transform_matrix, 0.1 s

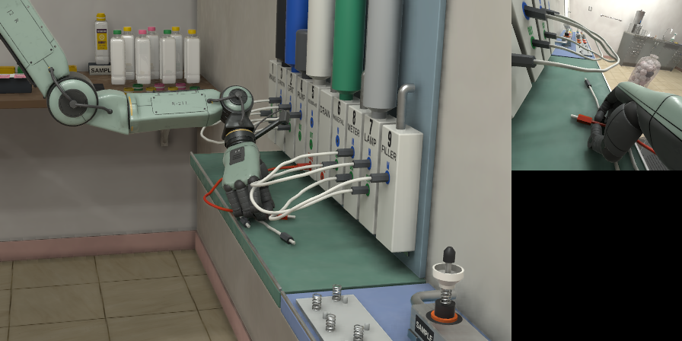R 649 -174 -1, 33 -20 -92, -52 -85 0, 0, tips 22 41 129, 25 67 131, 8 52 89, -13 48 80. Camera 159 -1747 552, 27 93 -26, 96 -28 2
matrix: 0.787 -0.520 0.331 0.649 -0.480 -0.854 -0.200 -0.174 0.387 -0.002 -0.922 -0.001; gripper: 0.000; thumb: 0.022 0.041 0.129; index: 0.025 0.067 0.131; middle: 0.008 0.052 0.089; ring: -0.013 0.048 0.080

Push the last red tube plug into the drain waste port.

matrix: 0.787 -0.520 0.332 0.650 -0.481 -0.854 -0.198 -0.173 0.386 -0.004 -0.922 -0.002; thumb: 0.022 0.046 0.129; index: 0.026 0.061 0.130; middle: 0.008 0.052 0.090; ring: -0.013 0.049 0.079
